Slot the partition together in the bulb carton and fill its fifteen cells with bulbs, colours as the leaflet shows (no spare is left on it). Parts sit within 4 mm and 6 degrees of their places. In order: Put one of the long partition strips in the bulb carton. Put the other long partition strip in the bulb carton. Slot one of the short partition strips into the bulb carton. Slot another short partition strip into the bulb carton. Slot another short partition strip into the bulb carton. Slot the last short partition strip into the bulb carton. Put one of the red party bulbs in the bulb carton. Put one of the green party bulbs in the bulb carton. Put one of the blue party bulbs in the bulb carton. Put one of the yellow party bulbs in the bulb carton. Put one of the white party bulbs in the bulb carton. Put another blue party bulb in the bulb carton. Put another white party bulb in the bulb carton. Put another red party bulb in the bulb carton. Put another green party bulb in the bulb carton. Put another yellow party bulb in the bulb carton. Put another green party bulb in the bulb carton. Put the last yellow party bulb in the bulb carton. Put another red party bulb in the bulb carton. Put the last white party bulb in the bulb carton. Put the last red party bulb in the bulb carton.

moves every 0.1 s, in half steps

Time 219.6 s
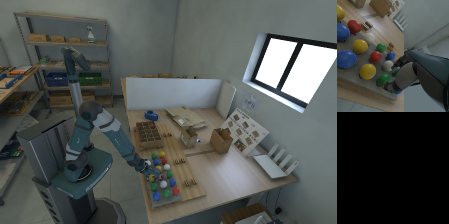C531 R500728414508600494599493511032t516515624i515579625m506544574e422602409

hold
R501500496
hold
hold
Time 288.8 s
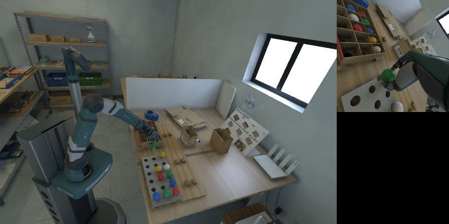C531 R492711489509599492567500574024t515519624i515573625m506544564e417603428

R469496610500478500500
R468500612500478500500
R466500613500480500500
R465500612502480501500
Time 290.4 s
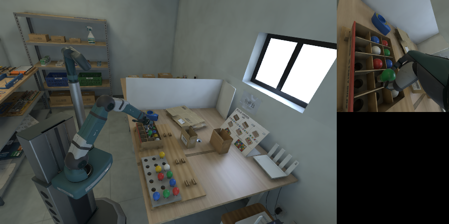C531 R480721532511599495546500589025t515519624i515573625m506545563e423615451

R500542500
R500548500
R500540500t499509499
R500526500
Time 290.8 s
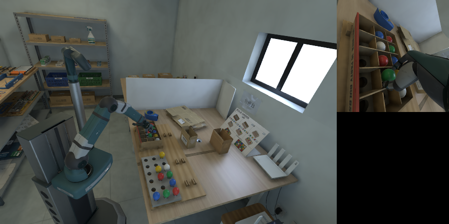C531 R481730532511599494546500589025t515519625i515573625m506545563e426619454

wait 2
R500500500
hold
Rt500506499i501493499
Rt500502500i500498500
Rt500499500i500501500
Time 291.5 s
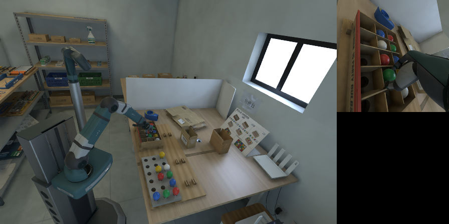C531 R481731532511599495546500589025t514519625i515573626m506545563e426619455

R500498500t500497500i500503500
R500496500t500496500i500504500
R500494500
R498492499t499495500i500505500
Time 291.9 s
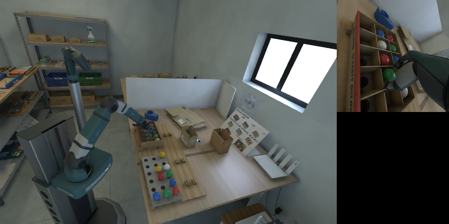C531 R481730532511599495546500589027t515518625i515575626m506545563e426619454

R498480499t499494500
R501466496i500505500
R507460480498502499500t499497500m500500502
R514464456497506500500t500501500i501500500m500499506
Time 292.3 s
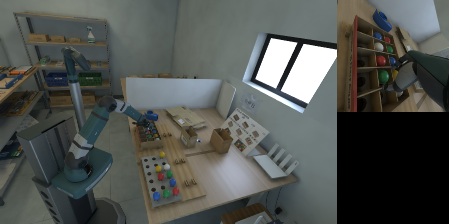C531 R481725530511599494546500589035t514512625i515580626m506545563e424616451

R521476429497510500500t501502500
R528488408497514500500i500498500m500500506
R532496398496516502500t501502500m500500506
R534500395494516500500i500499500m500500505
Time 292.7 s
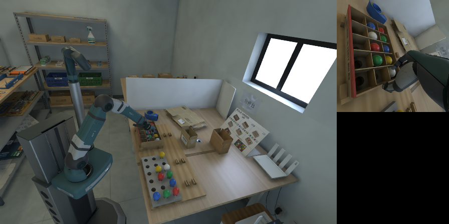C531 R486721513510599491554502584032t515514625i515579626m506544570e423610442

R534502392494516500500
R534502392493518502500m500500502
R534502392495518503500
R537502392493518502500
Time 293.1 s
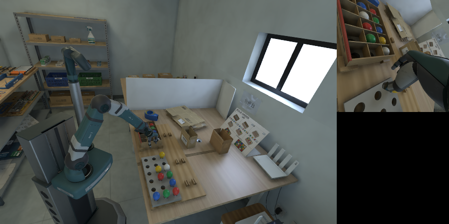C531 R492722491507599487564505577031t515515625i515578626m506544574e423607433

R537502389493520502500
R535500391496520502500
R535504391496522502500
R534510392496522502500
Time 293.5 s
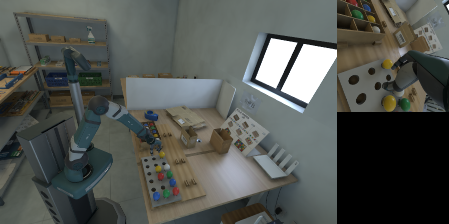C531 R499722469504599483575508566031t515515625i515578626m506544574e424605426

R533520399496520502500
R528528411497518500500
R522526434499514502500
R515520455499510502500
